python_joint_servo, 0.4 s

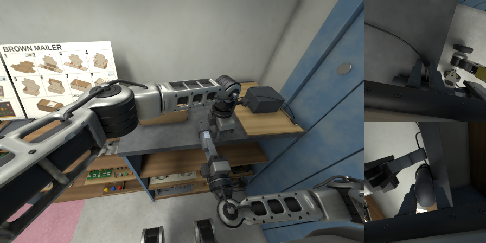R joints 23 44 -91 125 -68 -88 -168, 369 -138 838, 100 -1 0, 0 5 -100, 30. L joints 82 -21 -95 53 -92 78 -16, 414 -194 833, 0 -10 -99, -100 0 0, 15. Torso joints 359. Base. Camera 120 -10 1233, 69 -9 -72, -13 -99 0
right.servo_j([0.399, 0.774, -1.586, 2.176, -1.182, -1.530, -2.928])
right.gripper.move(0.030)
left.servo_j([1.435, -0.365, -1.664, 0.924, -1.614, 1.359, -0.280])
left.gripper.move(0.015)
torso.move(0.359)
base.move(0.000, 0.000, 0.000)

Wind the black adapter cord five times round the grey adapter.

right.servo_j([0.402, 0.784, -1.583, 2.211, -1.180, -1.524, -2.938])
right.gripper.move(0.000)
left.servo_j([1.435, -0.364, -1.664, 0.925, -1.614, 1.359, -0.279])
